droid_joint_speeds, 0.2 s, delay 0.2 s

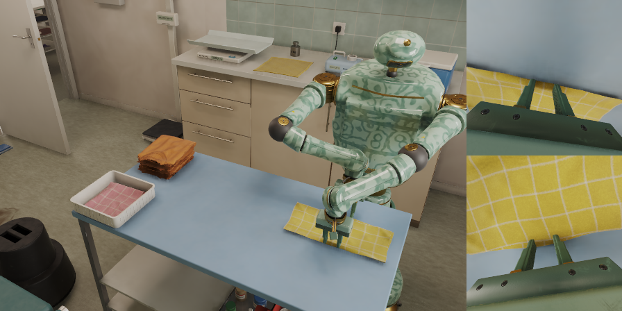R joints 89 17 -107 115 -149 94 75, 389 -26 17, 22 1 -97, 4 -100 0, 35. L joints 88 -12 -105 31 -107 97 14, 558 -24 20, -16 -1 -99, 3 -100 1, 35. Torso joints 301. Base. Camera 1611 196 1001, -74 -42 -52, -49 87 -2

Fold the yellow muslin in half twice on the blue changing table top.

[-0.01, 0.00, 0.00, -0.01, 0.00, -0.01, 0.00, 0.68, -0.02, -0.02, 0.00, -0.03, 0.00, -0.02, -0.01, 0.68, 0.000, 0.000, 0.000, 0.00]
